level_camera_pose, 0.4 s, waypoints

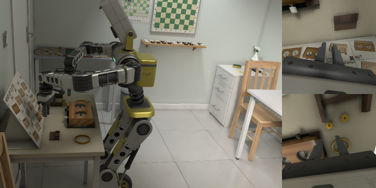R -387 760 1815, 0 100 0, -21 0 98, 38. L -434 752 1476, 0 100 0, -13 0 -99, 19. Base. Camera 854, 4 37 93, 99 -11 0
R403690704500600500479500598038 L391688619500600500487500401019 B500500500

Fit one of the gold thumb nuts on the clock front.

R391699717500600500479500598038
